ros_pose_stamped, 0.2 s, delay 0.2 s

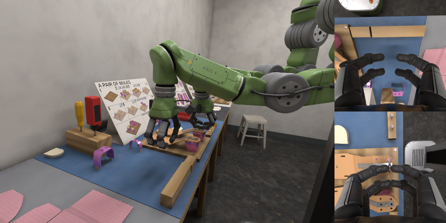R 433 33 87, -3 -28 -96, -100 1 3, 3, tips 19 -10 131, 18 9 132, -18 7 130, -18 -6 130. L 488 325 115, 0 0 -100, 4 100 0, 23, tips 19 19 131, 18 -19 131, -18 -19 131, -18 19 130. Base. Camera 286 757 347, 39 -88 -26, -91 -42 4
right_pose: {position: {x: 0.4332, y: 0.0327, z: 0.0867}, orientation: {x: 0.697, y: -0.703, z: 0.090, w: 0.113}}
right_gripper: {position: 0.0027}
right_thumb: {thumb_x: 0.0189, thumb_y: -0.0098, thumb_z: 0.1311}
right_index: {index_x: 0.0184, index_y: 0.0089, index_z: 0.1319}
right_middle: {middle_x: -0.0184, middle_y: 0.0070, middle_z: 0.1304}
right_ring: {ring_x: -0.0184, ring_y: -0.0059, ring_z: 0.1305}
left_pose: {position: {x: 0.4875, y: 0.3248, z: 0.1148}, orientation: {x: -0.019, y: -1.000, z: 0.001, w: 0.000}}
left_gripper: {position: 0.0226}
left_thumb: {thumb_x: 0.0186, thumb_y: 0.0194, thumb_z: 0.1308}
left_index: {index_x: 0.0184, index_y: -0.0192, index_z: 0.1306}
left_middle: {middle_x: -0.0184, middle_y: -0.0189, middle_z: 0.1306}
left_ring: {ring_x: -0.0184, ring_y: 0.0186, ring_z: 0.1303}
base: {forward: 0.0000, left: 0.0000, turn_left: 0.000}

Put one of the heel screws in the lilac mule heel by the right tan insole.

right_pose: {position: {x: 0.4321, y: 0.0268, z: 0.0896}, orientation: {x: 0.701, y: -0.693, z: 0.017, w: 0.168}}
right_gripper: {position: 0.0000}
right_thumb: {thumb_x: 0.0189, thumb_y: -0.0065, thumb_z: 0.1294}
right_index: {index_x: 0.0184, index_y: 0.0033, index_z: 0.1289}
right_middle: {middle_x: -0.0184, middle_y: 0.0044, middle_z: 0.1293}
right_ring: {ring_x: -0.0184, ring_y: -0.0027, ring_z: 0.1295}
left_pose: {position: {x: 0.4880, y: 0.3249, z: 0.1145}, orientation: {x: -0.019, y: -1.000, z: 0.002, w: 0.001}}
left_gripper: {position: 0.0228}
left_thumb: {thumb_x: 0.0186, thumb_y: 0.0191, thumb_z: 0.1311}
left_index: {index_x: 0.0184, index_y: -0.0191, index_z: 0.1307}
left_middle: {middle_x: -0.0184, middle_y: -0.0192, middle_z: 0.1307}
left_ring: {ring_x: -0.0184, ring_y: 0.0183, ring_z: 0.1305}
base: {forward: 0.0001, left: 0.0001, turn_left: 0.000}
